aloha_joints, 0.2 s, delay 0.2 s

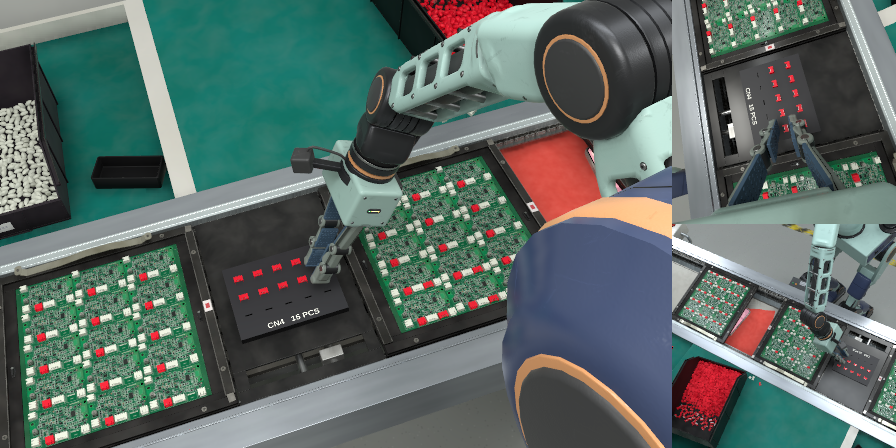R joints -27 40 2 97 34 43 76, 450 362 72, -12 40 -91, 96 30 0, 19. Torso joints 276. Base. Camera -141 300 898, 62 4 -78, -1 -100 -6
[-0.473, 0.702, 0.042, 1.701, 0.602, 0.743, 1.325, 0.14, 0.276, 0.000, 0.000, 0.000]

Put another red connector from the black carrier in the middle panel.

[-0.469, 0.713, 0.045, 1.702, 0.606, 0.734, 1.316, 0.10, 0.276, 0.000, 0.000, 0.000]
